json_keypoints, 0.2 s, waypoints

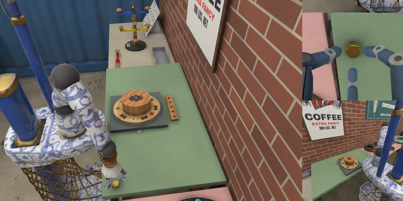R 263 -281 58, 0 0 -100, 50 87 0, 44, tips 0 -30 147, 26 15 147, -26 15 147. Base. Camera 380 -859 1068, 8 74 -67, 99 -13 -2
{"arm": {"points": [262.7, -281.5, 177.9, 246.5, -309.1, 57.9, 278.6, -253.7, 57.9], "thumb": [0.0, -29.7, 146.7], "index": [26.0, 15.1, 146.9], "middle": [-26.1, 15.3, 146.7]}, "base": [0.0, 0.0, 0.000]}

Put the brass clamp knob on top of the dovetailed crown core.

{"arm": {"points": [262.7, -280.4, 172.5, 246.2, -307.8, 52.5, 279.1, -253.2, 52.4], "thumb": [0.0, -30.0, 147.2], "middle": [-25.5, 15.2, 146.9]}, "base": [0.0, -0.8, 0.000]}
